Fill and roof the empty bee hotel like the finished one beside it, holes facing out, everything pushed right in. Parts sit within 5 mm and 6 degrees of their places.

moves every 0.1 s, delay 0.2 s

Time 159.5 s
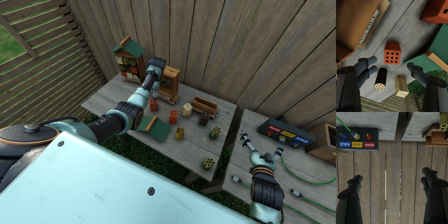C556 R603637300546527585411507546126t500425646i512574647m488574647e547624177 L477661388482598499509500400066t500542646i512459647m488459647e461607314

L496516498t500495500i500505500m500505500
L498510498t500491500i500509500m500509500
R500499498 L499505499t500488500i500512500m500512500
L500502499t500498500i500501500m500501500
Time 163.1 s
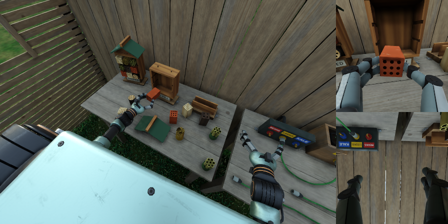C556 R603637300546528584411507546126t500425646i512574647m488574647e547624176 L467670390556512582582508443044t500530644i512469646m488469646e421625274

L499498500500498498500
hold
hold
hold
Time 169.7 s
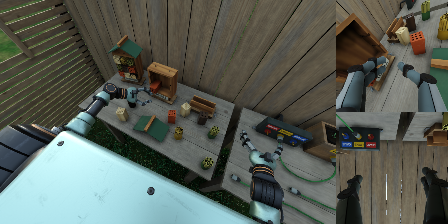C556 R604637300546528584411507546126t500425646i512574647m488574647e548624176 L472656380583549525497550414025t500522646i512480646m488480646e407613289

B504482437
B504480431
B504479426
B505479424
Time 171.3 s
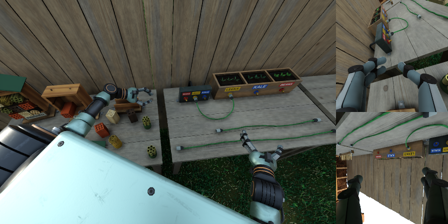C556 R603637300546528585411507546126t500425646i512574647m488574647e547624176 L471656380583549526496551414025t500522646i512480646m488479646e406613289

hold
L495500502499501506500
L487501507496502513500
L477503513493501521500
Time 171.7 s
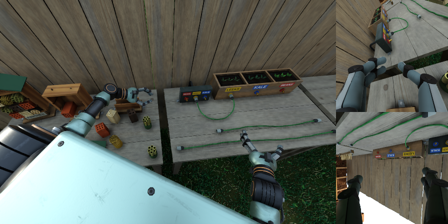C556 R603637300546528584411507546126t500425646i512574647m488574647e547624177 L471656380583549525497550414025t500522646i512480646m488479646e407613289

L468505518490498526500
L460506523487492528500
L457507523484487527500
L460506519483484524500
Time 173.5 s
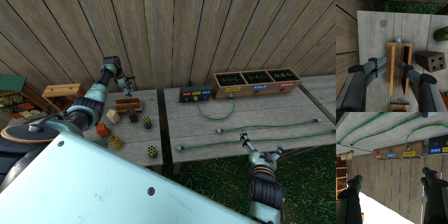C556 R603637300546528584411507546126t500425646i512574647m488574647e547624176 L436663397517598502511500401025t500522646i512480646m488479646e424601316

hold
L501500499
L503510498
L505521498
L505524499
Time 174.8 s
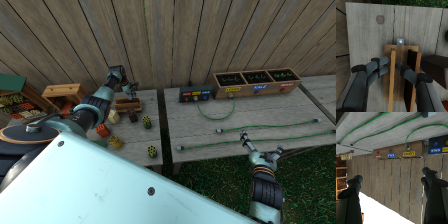C556 R603637300546528584411507546126t500425646i512574647m488574647e547624176 L439677397517598502510500401012t500514646i512485646m488485646e430601318

Lt500495500i500504500m500504500
Lt500499499i500501500m500501500
Lt500491495i500506497m500506497
Lt500483490i500513494m500513494
Lt500477487i500517492m500517492
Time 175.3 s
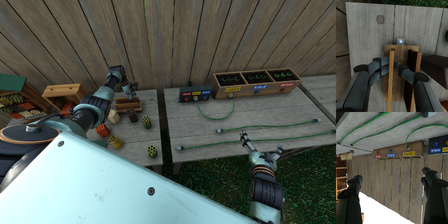C556 R603637300546528584411507546126t500425646i512574647m488574647e547624176 L439677397517598502511500401006t500511646i512487647m488488647e430601318

L501494498
L501488498t500479489
L500480498
L499475499501500500500
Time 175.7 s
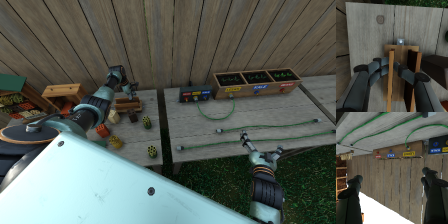C556 R603637300546528584411507546126t500425646i512574647m488574647e547624176 L439676397517598502511500401003t500509644i512489646m488489646e430601318

L497477504506502501500
L494482510511503502500
L492492514517504502500
L490499517521504503500
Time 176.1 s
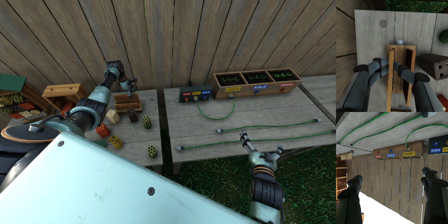C556 R603637300546528584411507546126t500425646i512574647m488574647e547624176 L438667398517598506509504401003t500509645i512488646m488489646e426603315

L489502516522503503500
L491501513521502502500
L491501510520501501500
L490499508519499500500
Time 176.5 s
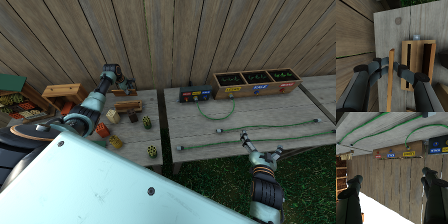C556 R603637300546528584411507546126t500425646i512574647m488574647e547624176 L434666406514594532504532405003t500509645i512488646m488489646e419607308

L489498506518497499500
L489498503518497499500
L489498500517497498500
L489498498516497497500
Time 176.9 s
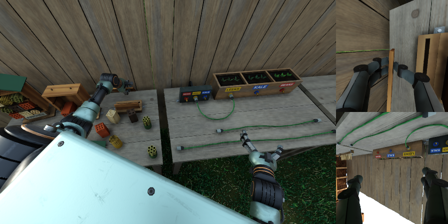C556 R603637300546528584411507546126t500425646i512574647m488574647e547624176 L430666411513581557505557418003t500509645i512488646m488489646e412610299

L489496496515499498500
L491496493515500499500
L492495491515502499500
L493494490514503499500
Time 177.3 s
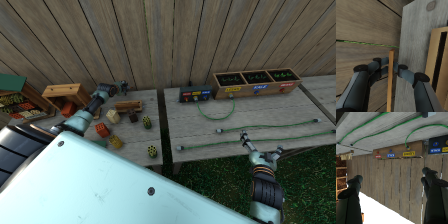C556 R603637300546528584411507546126t500425646i512574647m488574647e547624176 L425665411513565575510574434003t500509645i512488646m488489646e405611290

L495495493509502500500
hold
L501498499501500500500t500480489i500517492m500517492
hold
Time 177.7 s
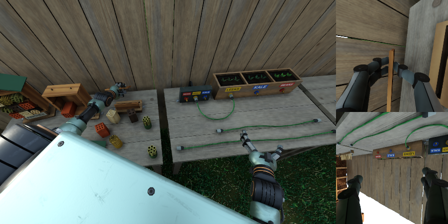C556 R603637300546528584411507546126t500425646i512574647m488574647e548624177 L422664408516550585509585448003t500509645i512488646m488489646e400610284

hold
L497495493506502501500
L493492486512504501500
L491490482514506501500
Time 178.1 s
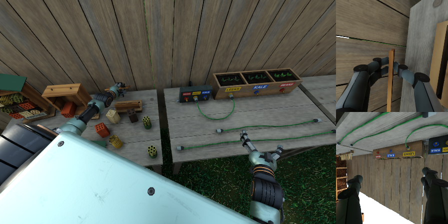C556 R603637300546528584411507546126t500425646i512574647m488574647e547624176 L422664408516549586509586449003t500509645i512488646m488489646e400611283

L492489481514507501500
L492488480513507501500
L492488477512508500500
L492489473510509496500
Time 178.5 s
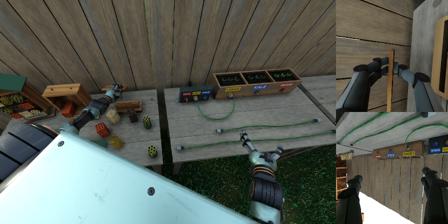C556 R603637300546527585411507546126t500425646i512574647m488574647e548624177 L419660403523533592504594465003t500509645i512488646m488489646e394608277

L492491470506509492500
L490494464502507484500
L490496458497505475500
L487498454493502468500
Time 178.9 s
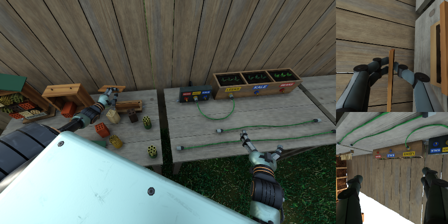C556 R603637300546528584411507546126t500425646i512574647m488574647e547624177 L415656391536519592506597478003t500509645i512488646m488489646e386602271

L484498453490499463500
L480498454490495462500
L474498453490491461500
L466498455493487466500
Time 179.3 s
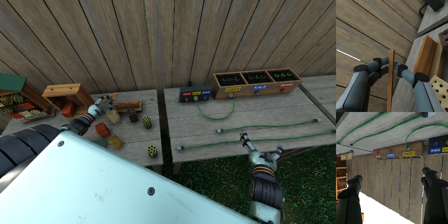C556 R604637300546527585411507546126t500425646i512574647m488574647e548624177 L409655373545509589547583468003t500509645i512488646m488489646e380594264

L459499456495483472500
L455500458499481485500
L454502463503480500500
L459505475505483519500
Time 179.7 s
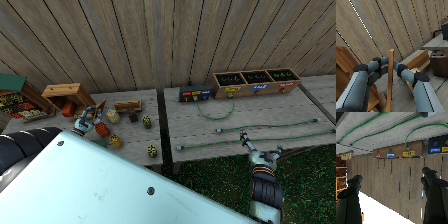C556 R603637300546527585411507546126t500425646i512574647m488574647e548624177 L394654354530500596586544473003t500509645i512489646m488489646e376587255

L465508485504488533500t500481490i500518492
L473508494503493540500
L481509501502496542500
L487509506502499541500
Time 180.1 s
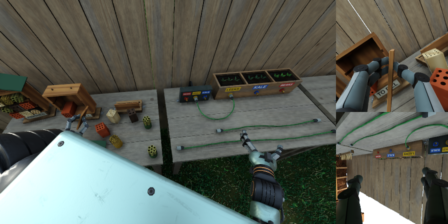C556 R603637300546527585411507546126t500425646i512574647m488574647e548624177 L375657343506498600578563497003t500509645i512489646m488489646e376587248

L490510508501501540500
L494508507500501533500
L496506506499501525500
L498504504499501516500
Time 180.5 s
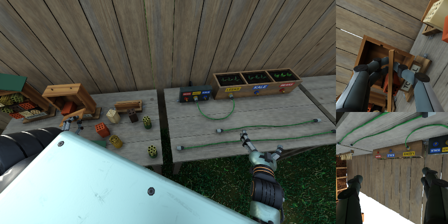C556 R604637300546528584411507546126t500425646i512574647m488574647e548624177 L368661344505498600527596501003t500509645i512488646m488489645e380593249

L499501503500501509500i500520490m500515493
hold
L500499501
L500499501500500500500
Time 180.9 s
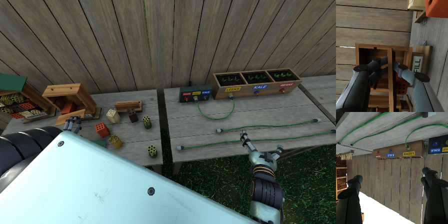C556 R603637300546527585411507546126t500425646i512574647m488574647e547624177 L366663346507500600500600500003t500509645i512487647m488490645e381596251

hold
hold
L500500498500507503500
L500501496500513506500
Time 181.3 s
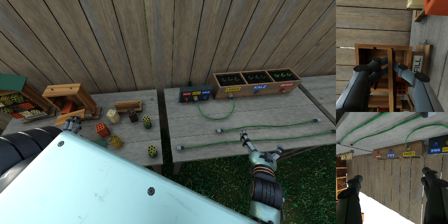C556 R603637300546527585411507546126t500425646i512574647m488574647e547624177 L366664346506500600500600500003t500509645i512487647m488490645e381596251

L501501498500510505500
L501500502
L501498507
L500498510
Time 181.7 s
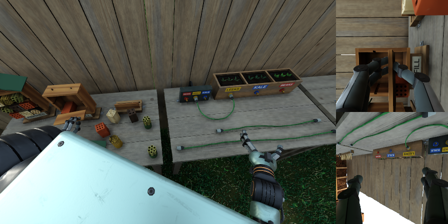C556 R604637300546527584411507546126t500425646i512574647m488574647e548624177 L366665345518501598493600500003t500509645i512487647m488490645e382597253

L499499511i500521489m500514494
L499499512
L498499512
L498498511
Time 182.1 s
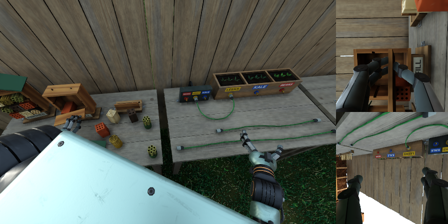C556 R603637300546527585411507546126t500425646i512574647m488574647e547624177 L366664348518501598493600501003t500509645i512487647m488490645e382599255

L499499507
L499499503
hold
hold
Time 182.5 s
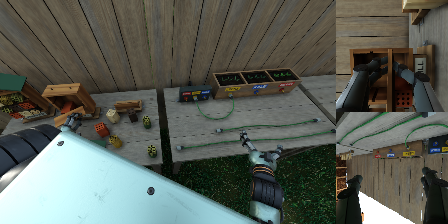C556 R603637300546528584411507546126t500425646i512574647m488574647e547624177 L366664352518501598493600501003t500509645i512487647m488490645e383600257

hold
L501499494
L503498487500501500500
L508494479500503496500
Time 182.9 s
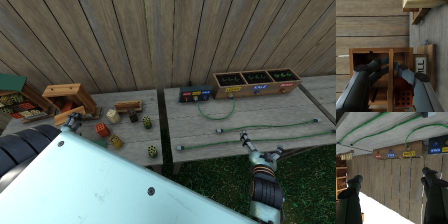C556 R604637300546527584411507546126t500425646i512574647m488574647e548624177 L366665352518501598493600500003t500509645i512488646m488490645e384600257

L514488475499507492500
L527478481500514488500
L540470491503521488500
L547474503507521496500
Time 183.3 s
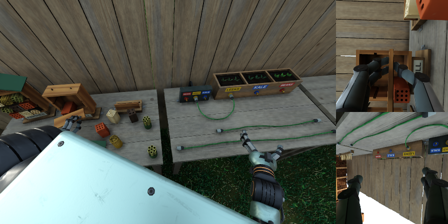C556 R604637300546527584411507546126t500425646i512574647m488574647e548624177 L369662345523500597499600500003t500509645i512488646m488490645e380595253

L547482511509519504500
L540489510498520497500
L531494505484521486500
L522498500481514485500
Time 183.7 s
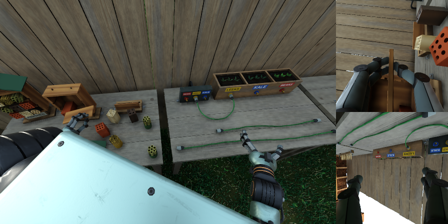C556 R604637300546527584411507546126t500425646i512574647m488574647e548624177 L387652344550491586507600506003t500509645i512488646m488490645e378591255

L516498499486507489500
L509497498493503494500
hold
hold
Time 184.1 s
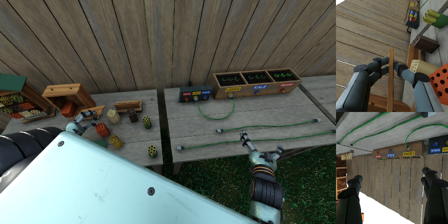C556 R604637300546528584411507546126t500425646i512574647m488574647e548624177 L398651345566498575525595481003t500509645i512488646m488490645e375587259

hold
hold
B500501501
B497507511
B491516528
